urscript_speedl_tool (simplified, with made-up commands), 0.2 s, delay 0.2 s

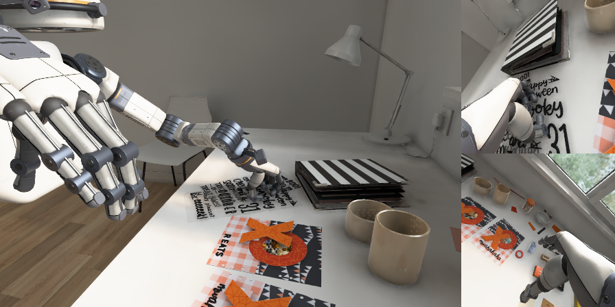R -142 112 232, 0 100 1, 97 0 -25, 96, tips 15 -12 123, 21 106 124, 4 106 125, -13 107 122, -28 104 102. L 83 384 682, 0 100 1, -84 0 -54, 13, tips 17 -27 106, 17 -67 108, 6 -43 74, -10 -40 66, -22 -39 59. Camera 1132, -1 34 94, 100 3 0

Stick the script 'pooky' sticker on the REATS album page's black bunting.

right: speedl(in_tool([0.000, 0.000, 0.000, 0.00, 0.00, 0.00]), a=5)
right: rq_move(0)
right: set_thumb([0.000, 0.000, 0.000])
right: set_index([0.000, 0.000, 0.000])
right: set_middle([0.000, 0.000, 0.000])
right: set_ring([0.000, 0.000, 0.000])
right: set_little([0.000, 0.000, 0.000])
left: speedl(in_tool([0.000, 0.000, 0.009, 0.00, 0.00, 0.00]), a=5)
left: rq_move(219)
left: set_thumb([0.000, 0.000, 0.000])
left: set_index([0.000, 0.000, 0.000])
left: set_middle([0.000, 0.000, 0.000])
left: set_ring([0.000, 0.000, 0.000])
left: set_little([0.000, 0.000, 0.000])
